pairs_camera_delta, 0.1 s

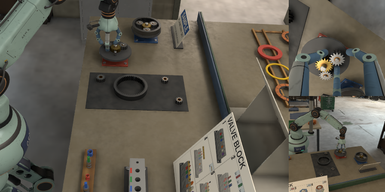R -169 -240 1667, -7 74 67, -2 -67 74, 55, tips 0 -34 146, 31 18 147, -31 18 146. Base. Camera 1893, 7 -73 -68

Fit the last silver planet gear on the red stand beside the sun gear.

position x=+2 y=-13 z=-21 rotation rx=-0.4 ry=-0.1 rz=+0.0 grip=-1 thumb thumb_x=+0 thumb_y=-1 thumb_z=+0 index index_x=-1 index_y=+0 index_z=+1 middle middle_x=+0 middle_y=+0 middle_z=+1
